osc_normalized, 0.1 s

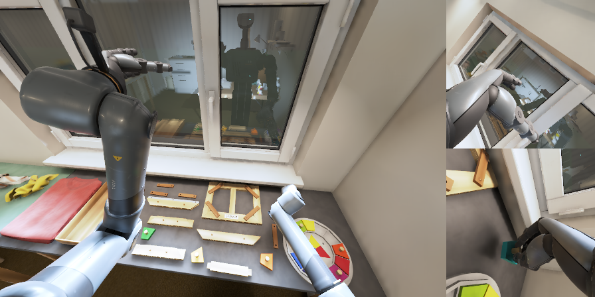R 551 -345 98, 2 -56 -83, 100 2 1, 5, tips 17 35 123, 25 60 124, 6 54 124, -13 42 57. L 544 183 705, 85 -52 -7, -52 -85 -10, 96, tips 17 13 122, 29 -106 123, 6 -107 125, -18 -107 121. Base. Camera 136 1 770, 78 1 -63, 1 -100 0

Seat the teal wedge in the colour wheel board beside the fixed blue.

[-0.031, 0.007, 0.007, -0.001, -0.001, 0.113, 1.00, 0.000, 0.006, -0.003, 0.000, 0.000, 0.000, 0.000, 0.000, 0.000, -0.001, 0.006, -0.006, 0.000, 0.000, 0.000, 0.000, 0.000, 0.000, -1.00, 0.000, 0.000, 0.000, 0.000, 0.000, 0.000, 0.000, 0.000, 0.000, 0.000, 0.000, 0.000, 0.000, 0.000, 0.000]
